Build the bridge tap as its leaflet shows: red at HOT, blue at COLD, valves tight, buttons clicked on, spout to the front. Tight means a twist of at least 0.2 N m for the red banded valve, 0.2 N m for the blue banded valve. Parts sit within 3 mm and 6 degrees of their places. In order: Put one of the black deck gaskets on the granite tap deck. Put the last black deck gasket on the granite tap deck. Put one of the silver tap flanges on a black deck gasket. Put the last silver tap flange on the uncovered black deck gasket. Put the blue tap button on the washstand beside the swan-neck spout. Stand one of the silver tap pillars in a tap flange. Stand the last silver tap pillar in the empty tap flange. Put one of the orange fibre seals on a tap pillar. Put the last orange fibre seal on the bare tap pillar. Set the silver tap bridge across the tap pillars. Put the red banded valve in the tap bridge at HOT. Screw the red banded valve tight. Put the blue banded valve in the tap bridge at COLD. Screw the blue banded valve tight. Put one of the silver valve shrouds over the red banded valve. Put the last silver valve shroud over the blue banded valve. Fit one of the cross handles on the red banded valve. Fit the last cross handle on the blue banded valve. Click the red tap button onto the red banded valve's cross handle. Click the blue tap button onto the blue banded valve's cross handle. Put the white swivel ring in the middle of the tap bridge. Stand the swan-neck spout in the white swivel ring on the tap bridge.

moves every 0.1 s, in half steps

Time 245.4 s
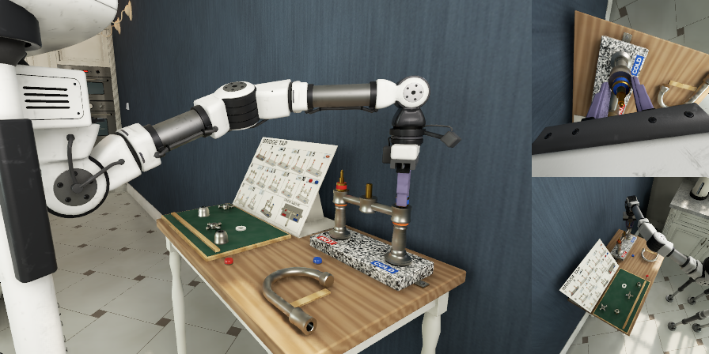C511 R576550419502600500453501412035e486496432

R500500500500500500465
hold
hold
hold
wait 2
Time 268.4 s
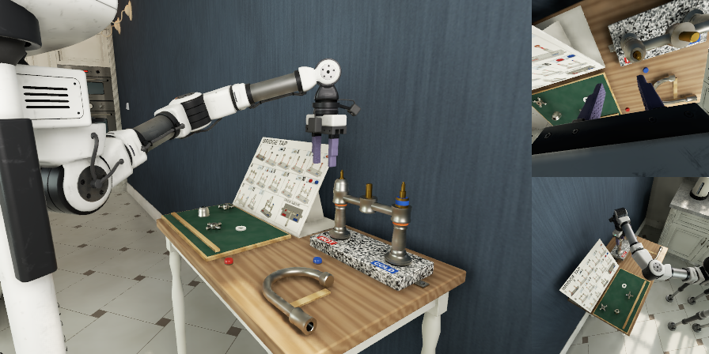C511 R538536461500600501550501413053e452499461

R395538538498488500500
R396540542500486500500
R397540544500486500500
R399538545500486502500
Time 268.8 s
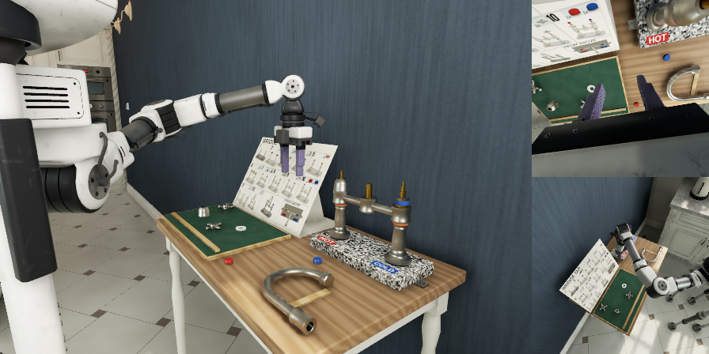C511 R517544470500600501558500418053e430503469

R399538547498486500500
R402538549498486500500
R403540553498486500500
R403540554500488502500
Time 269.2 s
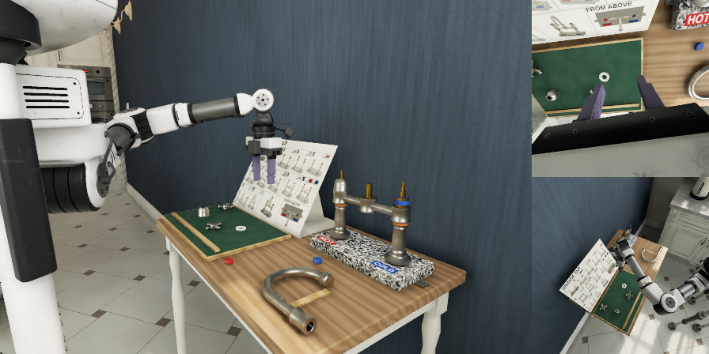C511 R497552480500600500566500424053e410508471

R403538556500488502500
R405538556500486500500
R408538560500486500500
R408540562500486500500
